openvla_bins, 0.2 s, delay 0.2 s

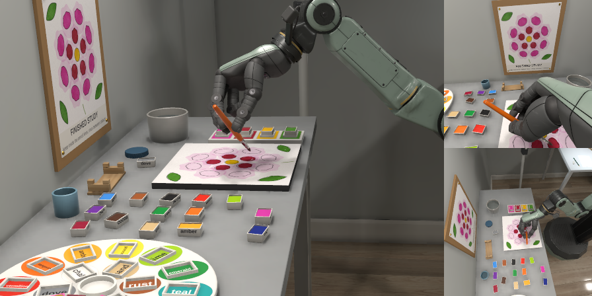R 16 -46 1238, -21 93 -30, -88 -5 47, 6, tips 20 42 149, 31 66 150, 8 69 150, -14 52 68. Camera 425, -5 -96 -29

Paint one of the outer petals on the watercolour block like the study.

121 114 134 126 128 128 0 128 128 128 128 128 128 128 128 128 128 128 128
